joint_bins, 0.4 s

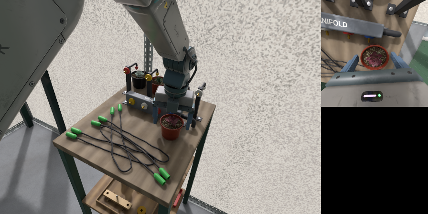R joints 15 47 -3 89 3 44 -19, 611 -165 54, 0 -1 -100, 1 -100 1, 96. Torso joints 541. Camera 136 -206 477, 78 14 -61, 22 -97 6

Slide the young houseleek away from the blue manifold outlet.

129 128 129 129 129 127 127 216 128
